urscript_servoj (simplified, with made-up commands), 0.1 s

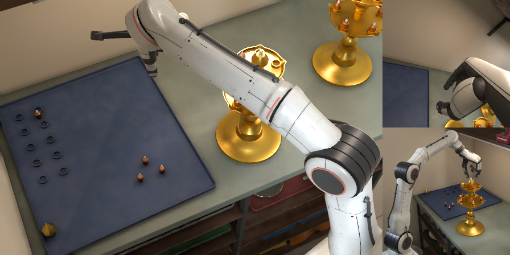R joints -16 13 71 -57 88 32, 685 78 257, 3 0 -100, 78 -63 2, 22, tips 21 36 177, 22 97 178, 9 61 105, -14 57 94, -30 56 85. Torso joints 283. Base. Camera -40 506 1182, 46 -34 -82, -60 -80 -1
servoj([-0.2789, 0.2244, 1.2308, -0.9893, 1.5357, 0.5582])
rq_move(214)
set_thumb([0.021, 0.036, 0.177])
set_index([0.022, 0.097, 0.178])
set_middle([0.009, 0.061, 0.105])
set_ring([-0.014, 0.057, 0.094])
set_little([-0.030, 0.056, 0.085])
set_torso([0.283])
set_base([0.000, 0.000, 0.0000])

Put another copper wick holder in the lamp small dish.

servoj([-0.2957, 0.2765, 1.2270, -0.9097, 1.3985, 0.6257])
set_thumb([0.022, 0.036, 0.177])
set_index([0.021, 0.096, 0.178])
set_middle([0.009, 0.061, 0.106])
set_ring([-0.014, 0.057, 0.093])
set_base([0.000, 0.000, 0.0004])
